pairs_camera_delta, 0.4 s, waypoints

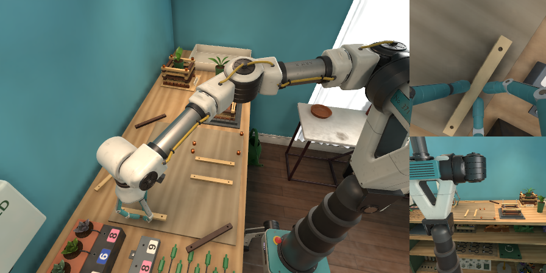R -202 252 708, -3 70 71, -18 70 -70, 17, tips 0 -18 199, 11 8 198, -11 8 198. Base. Camera 721, 3 -70 -71

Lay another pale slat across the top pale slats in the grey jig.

position x=+34 y=-85 z=-2 rotation rx=+0.4 ry=-0.1 rz=+0.2 grip=-16 thumb thumb_x=+0 thumb_y=+5 thumb_z=-1 index index_x=-4 index_y=-4 index_z=-1 middle middle_x=+4 middle_y=-3 middle_z=-1 | base forward=+0 left=+0 turn_left=+0.0
